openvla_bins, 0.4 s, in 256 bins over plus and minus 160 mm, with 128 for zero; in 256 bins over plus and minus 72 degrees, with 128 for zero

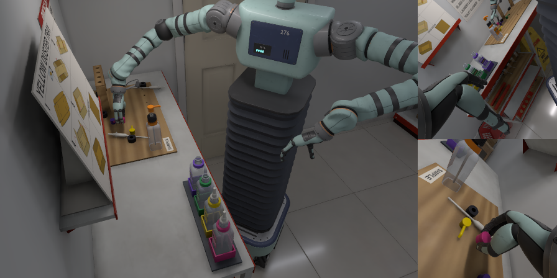R -381 -86 1344, -1 76 65, -8 65 -76, 16, tips 12 24 104, 19 53 105, 4 52 105. L 293 59 1009, -1 76 65, 100 -2 4, 81, tips 13 10 103, 18 -89 104, 3 -90 105. Base. Camera 879, 1 -76 -65

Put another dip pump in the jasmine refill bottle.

135 124 132 128 106 109 4 128 128 128 128 128 128 128 128 128 128 128 128 128 128 128 255 128 128 128 128 128 128 128 128 128 128 128 128
